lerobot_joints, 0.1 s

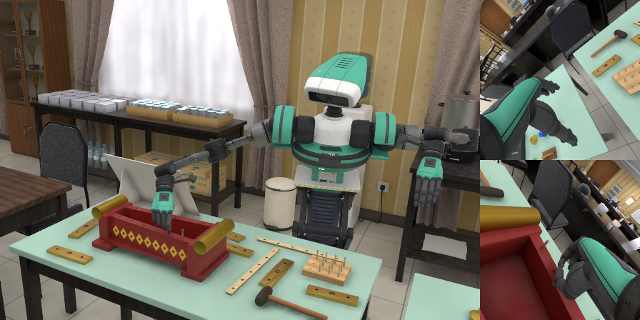R joints 36 65 -17 66 90 -57 -38, 564 -540 144, 10 4 -99, 96 27 11, 0, tips 18 36 106, 19 53 108, 7 44 64, -10 42 57, -21 41 52. L joints 59 92 -34 128 86 -68 25, 437 300 320, 0 0 -100, -97 24 0, 96, tips 15 12 123, 21 -106 124, 4 -106 125, -13 -107 122, -28 -104 102. Torso joints 230. Base. Camera 1902 -36 867, -94 -18 -30, -20 98 4
{"right_j1.pos": 36.3, "right_j2.pos": 64.7, "right_j3.pos": -16.7, "right_j4.pos": 65.9, "right_j5.pos": 89.9, "right_j6.pos": -56.9, "right_j7.pos": -38.0, "right_grip.pos": 0, "right_thumb_x.pos": 17.6, "right_thumb_y.pos": 36.5, "right_thumb_z.pos": 105.9, "right_index_x.pos": 18.8, "right_index_y.pos": 53.3, "right_index_z.pos": 108.4, "right_middle_x.pos": 6.7, "right_middle_y.pos": 44.0, "right_middle_z.pos": 64.1, "right_ring_x.pos": -10.3, "right_ring_y.pos": 42.4, "right_ring_z.pos": 57.1, "right_little_x.pos": -21.4, "right_little_y.pos": 41.2, "right_little_z.pos": 52.2, "left_j1.pos": 58.9, "left_j2.pos": 92.3, "left_j3.pos": -34.4, "left_j4.pos": 128.3, "left_j5.pos": 86.3, "left_j6.pos": -68.3, "left_j7.pos": 25.1, "left_grip.pos": 100, "left_thumb_x.pos": 15.1, "left_thumb_y.pos": 12.0, "left_thumb_z.pos": 123.1, "left_index_x.pos": 21.1, "left_index_y.pos": -105.7, "left_index_z.pos": 124.2, "left_middle_x.pos": 4.0, "left_middle_y.pos": -106.2, "left_middle_z.pos": 125.3, "left_ring_x.pos": -12.5, "left_ring_y.pos": -106.9, "left_ring_z.pos": 121.5, "left_little_x.pos": -28.1, "left_little_y.pos": -104.4, "left_little_z.pos": 102.2, "t1.pos": 229.6, "forward.pos": 0.0, "left.pos": 0.0, "turn_left.pos": 0.0}

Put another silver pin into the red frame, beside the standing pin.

{"right_j1.pos": 35.7, "right_j2.pos": 64.7, "right_j3.pos": -16.6, "right_j4.pos": 65.9, "right_j5.pos": 90.0, "right_j6.pos": -56.5, "right_j7.pos": -38.1, "right_grip.pos": 0, "right_thumb_x.pos": 18.1, "right_thumb_y.pos": 39.6, "right_thumb_z.pos": 104.5, "right_index_x.pos": 19.9, "right_index_y.pos": 50.0, "right_index_z.pos": 106.1, "right_middle_x.pos": 6.7, "right_middle_y.pos": 44.0, "right_middle_z.pos": 64.0, "right_ring_x.pos": -10.2, "right_ring_y.pos": 41.9, "right_ring_z.pos": 57.2, "right_little_x.pos": -20.9, "right_little_y.pos": 40.4, "right_little_z.pos": 52.8, "left_j1.pos": 58.9, "left_j2.pos": 92.3, "left_j3.pos": -34.4, "left_j4.pos": 128.3, "left_j5.pos": 86.3, "left_j6.pos": -68.3, "left_j7.pos": 25.1, "left_grip.pos": 100, "left_thumb_x.pos": 15.1, "left_thumb_y.pos": 12.0, "left_thumb_z.pos": 123.1, "left_index_x.pos": 21.1, "left_index_y.pos": -105.7, "left_index_z.pos": 124.2, "left_middle_x.pos": 4.0, "left_middle_y.pos": -106.2, "left_middle_z.pos": 125.3, "left_ring_x.pos": -12.5, "left_ring_y.pos": -106.9, "left_ring_z.pos": 121.5, "left_little_x.pos": -28.1, "left_little_y.pos": -104.4, "left_little_z.pos": 102.2, "t1.pos": 229.6, "forward.pos": 0.1, "left.pos": 0.1, "turn_left.pos": 0.0}
